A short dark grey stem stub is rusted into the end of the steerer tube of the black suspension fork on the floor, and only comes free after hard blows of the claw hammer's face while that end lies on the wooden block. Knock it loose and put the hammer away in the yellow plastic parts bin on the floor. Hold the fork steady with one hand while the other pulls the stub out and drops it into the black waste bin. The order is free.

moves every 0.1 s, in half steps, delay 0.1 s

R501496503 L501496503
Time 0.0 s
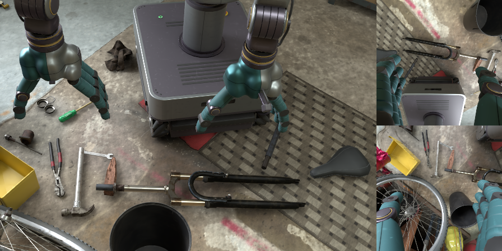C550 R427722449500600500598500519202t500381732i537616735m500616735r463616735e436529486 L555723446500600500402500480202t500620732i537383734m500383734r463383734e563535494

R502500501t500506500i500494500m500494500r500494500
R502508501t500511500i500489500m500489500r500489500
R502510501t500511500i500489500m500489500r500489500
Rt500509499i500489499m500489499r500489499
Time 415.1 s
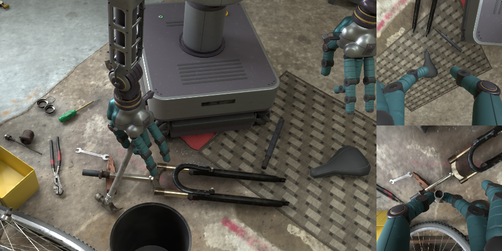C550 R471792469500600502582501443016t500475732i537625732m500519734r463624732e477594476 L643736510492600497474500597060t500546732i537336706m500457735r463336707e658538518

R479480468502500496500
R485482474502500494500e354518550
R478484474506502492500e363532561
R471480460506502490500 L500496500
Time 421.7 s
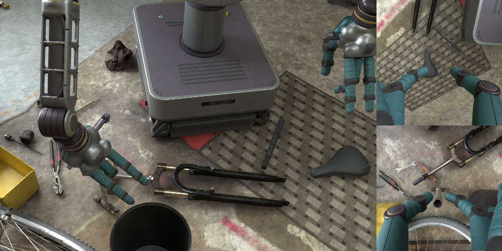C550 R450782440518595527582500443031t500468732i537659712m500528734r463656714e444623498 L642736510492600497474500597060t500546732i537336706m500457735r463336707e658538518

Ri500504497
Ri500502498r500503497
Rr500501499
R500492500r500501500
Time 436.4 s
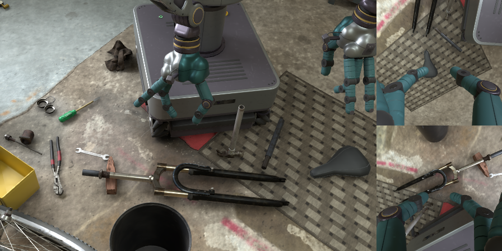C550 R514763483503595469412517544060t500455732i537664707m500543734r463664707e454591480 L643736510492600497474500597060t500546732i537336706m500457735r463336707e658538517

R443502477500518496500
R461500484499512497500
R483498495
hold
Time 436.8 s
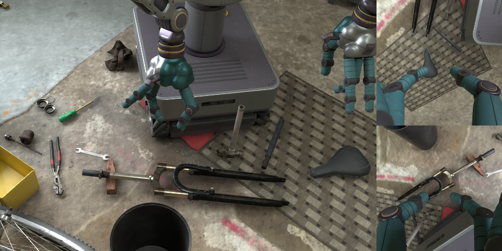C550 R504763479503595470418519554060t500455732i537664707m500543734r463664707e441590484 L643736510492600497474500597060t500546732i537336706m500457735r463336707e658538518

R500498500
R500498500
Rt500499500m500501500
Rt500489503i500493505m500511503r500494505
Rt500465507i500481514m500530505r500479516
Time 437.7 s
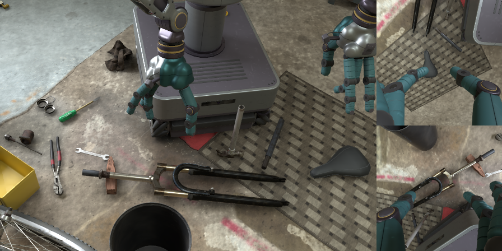C550 R503763479502595469418519553160t500406738i537636726m500595739r463637726e441590484 L643736510492600497474500597060t500546732i537336706m500457735r463336707e658538517

Rt500489497
Rt500493498
Rt500494498
Rt500498499 Lt500501500i500501501m500499500r500501501
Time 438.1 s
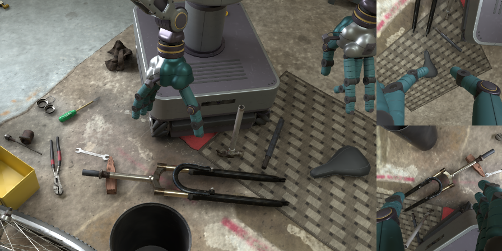C550 R503763479502595469418519553202t500383733i537617734m500616735r463618734e441590484 L643736510492600497474500597060t500546732i537336706m500457735r463336707e658538517

Lt500515504i500509507m500486503r500509507
Lt500535507i500525518m500464505r500521516
Lt500560503i500534522m500441503r500535523
Lt500560497i500535519m500442497r500531519
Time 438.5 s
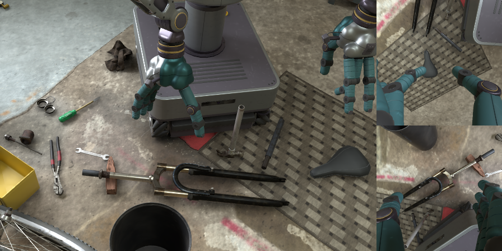C550 R503763479502595469418519553202t500381732i537617734m500616735r463617735e441590484 L643736510492600497474500597087t500558736i537345714m500443738r463344714e658538517

Lt500540495i500526513m500461494r500525513
Lt500521495m500482495r500516506
Lt500511497
Lt500508497
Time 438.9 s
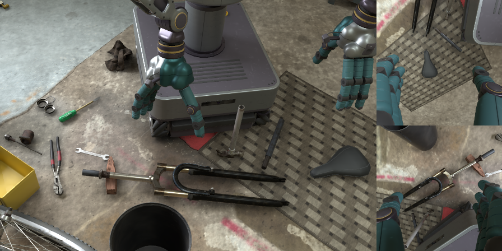C550 R503763479502595469418519553202t500381732i537617734m500616735r463617735e441590484 L643736510492600498474500597200t500614734i537381734m500386736r463379733e658538517

Li500501500
R497498501500502500500t500505500i500493501m500495500r500494500 L496496498500496500500t500495499i500506500m500505500r500506500
R494502500500504500500t500511500i500488500m500489500r500488500 L492496494500488500500t500488500i500511500m500510500r500511500
R491508501501508498500t500511500i500488500m500488500r500489500 L487496488500478500500t500488500i500511500m500511500r500512500
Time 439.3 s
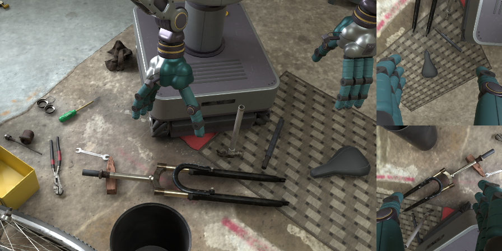C550 R503763479502595469418519554202t500382732i537616734m500615735r463616735e441590484 L642736510492600497473500596202t500619732i537385735m500385735r463385735e658538517

R487510499499510497500t500510500i500489500m500489500r500489500 L483496484500470500500t500491499i500510499m500510499r500511499
R485512500500510496500t500507500i500488500m500489500r500489500 L479494483500466500500t500493499i500510499m500510499r500510499
R484514498500512496500t500506500i500488500m500489500r500489500 L477494482498464499500t500494500i500504500m500503500r500505500
R481516499502514496500t500506500i500489500m500489500r500489500 L478494480498464499500t500493500i500505500m500504500r500504500
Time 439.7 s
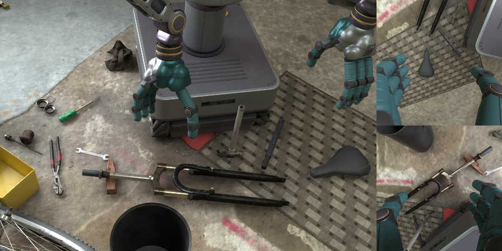C550 R501766479501595469422520559177t500395733i537600735m500600735r463600735e438592486 L639735507492600496455500589177t500606732i537400735m500400735r463400734e656538516

R481518499502514496500t500507499i500488500m500489500r500489500 L477496478498464499500t500502500i500502500r500503500
R477518497500514496500t500508499i500488500m500489500r500489500 L477494478499464502500t500496502i500506501m500507501r500507501
R476520496500514496500t500509499i500488500m500489500r500489500 L478494480499464502500t500499499i500501500m500502500r500501500
R478520500500516496500t500509500i500488500m500489500r500489500 L480494481500464500500t500496500i500502500r500501500
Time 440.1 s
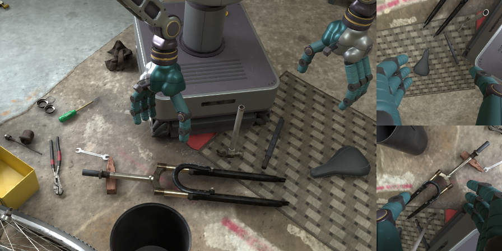C550 R497770478501595470429522567155t500403732i537584735m500586735r463586735e434596490 L635735503494600494433500574171t500603733i537404735m500404735r463405734e653537514

R478520500502516496500t500510500i500488500m500489500r500489500 L478496480498464499500t500491500i500504500m500503500r500502500
R478520500502516496500t500510500i500488500m500489500r500489500 L476496479498464499500t500500499i500499500m500499500r500498500
R477518497500516496500t500511500i500488500m500488500r500489500 L478496480497464501500t500500499
R477520497500516496500t500511500i500488500m500488500r500488500 L478494480499464502500
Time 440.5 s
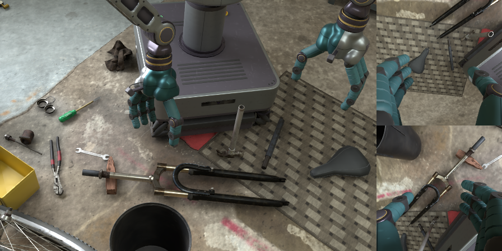C550 R493775478500596471437523575131t500413732i537570735m500573735r463573735e430600494 L630735498496600493415501553161t500596733i537407735m500406735r463407735e650537512

R477520497500514496500t500511500i500488500m500488500r500488500 L480494481500464500500
R479520498500514496500t500511500i500488500m500488500r500488500 L476494479500464500500
R477520499500516496500t500511500i500488500m500488500r500488500 L476496479498466499500
R478518500500516496500t500511500i500488500m500488500r500488500 L478496480498466499500
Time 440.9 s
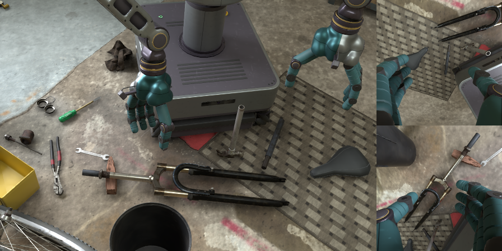C550 R488780477500596471447524581105t500425732i537556735m500558735r463559735e425604498 L626734494498600492404500529165t500598732i537405735m500405735r463405735e646537509

R477518499500516496500t500512500i500488500m500488500r500488500 L478496480497464501500
R479520498500514494500t500512500i500488500m500487500r500487500 L474496479499464502500e487506490
R477520497502516496500t500512500i500489500m500487500r500487500 L472498478501464503500e479508487
R479520498502516496500t500512500i500495500m500494500r500494500 L466500477503466503500e463508479
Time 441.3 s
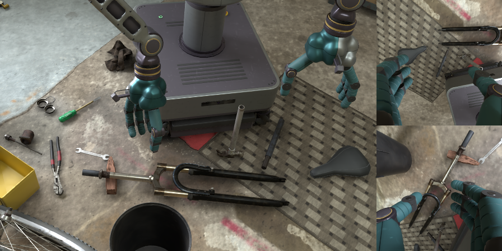C550 R484785477500596472457526587078t500438732i537542735m500544735r463545735e422609503 L621734490500600492400500502165t500598732i537405735m500405735r463405735e644538508

R478518500500516496500t500512500i500497500m500495500r500494500 L461506480504466506500e450508473
R477518499500516496500t500512500i500499500 L453508477505468509500e432510466
R477520499500516496500t500513500 L450514480507468509500e403508458
R479518498500514496500t500502499i500498499m500498499r500498499 L444514477509468510500e373510452
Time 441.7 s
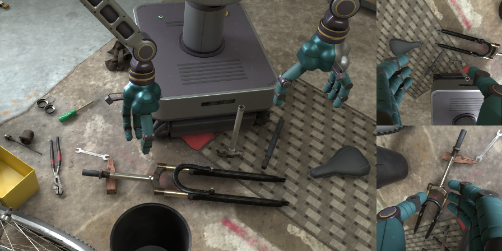C550 R479789476500596473469526591056t500451732i537536735m500536735r463536735e419612508 L613735485498600495403497477165t500598732i537405735m500405735r463405735e634539503

R481518499500514496500t500506498i500496499m500496499r500496499 L446514480509470510500e339512449
R479516498500514496500t500504500i500499500m500500499r500500499 L447512472507470509500e332522455
R478518500502514496500t500504500m500499500r500499500 L444514473508470507500e337530466
R477518497502514496500t500508498i500498499m500497499r500497499 L446516478510470508500
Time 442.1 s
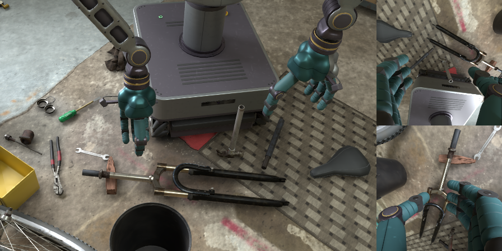C550 R475794476500596473479526594046t500459731i537533734m500533734r463533734e417616512 L602739481490599500412491454165t500598732i537405735m500405735r463405735e608541494

R481518499502516496500t500501500i500501500m500501500r500501500 L442518478510468508500
R478520500499516497500t500502500i500499500m500500501r500501500 L444518479509468510500
R479520498499514497500t500497501i500502501m500503501r500503501 L442518478507468509500
R479522498499512497500t500499501m500501501r500501501 L444518477507468509500
